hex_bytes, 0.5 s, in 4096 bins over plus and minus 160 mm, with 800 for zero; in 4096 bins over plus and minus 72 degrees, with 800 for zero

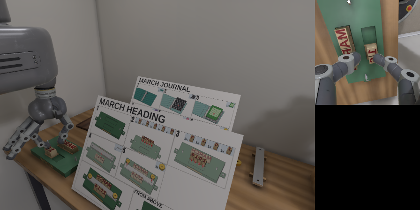R -379 392 520, -5 100 -8, -69 -9 -72, 23, tips 0 -25 176, 30 124 157, 0 21 178, -30 125 157. Base. Camera 1265, 1 42 91, 100 -2 0

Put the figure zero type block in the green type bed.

7646247C87CF7CBC58D46800800800800800800800800800800800800800800800
